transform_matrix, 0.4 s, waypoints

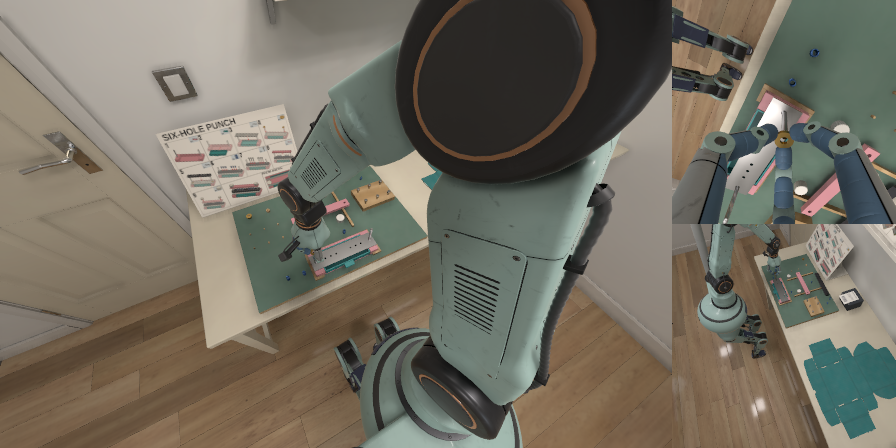R 330 108 901, 0 1 -100, 100 -1 0, 15, tips 0 -16 146, 13 7 147, -13 7 147. Base. Head -26 56. Camera 39 179 1469, 51 -25 -83, -44 -90 0
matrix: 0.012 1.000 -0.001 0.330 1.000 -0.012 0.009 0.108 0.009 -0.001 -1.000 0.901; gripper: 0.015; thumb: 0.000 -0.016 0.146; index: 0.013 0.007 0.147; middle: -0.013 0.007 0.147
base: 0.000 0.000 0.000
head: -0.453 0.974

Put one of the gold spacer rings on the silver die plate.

matrix: 0.012 1.000 0.006 0.331 1.000 -0.012 0.005 0.107 0.005 0.006 -1.000 0.894; gripper: 0.000; thumb: 0.000 -0.011 0.144; index: 0.007 0.004 0.143; middle: -0.006 0.004 0.143
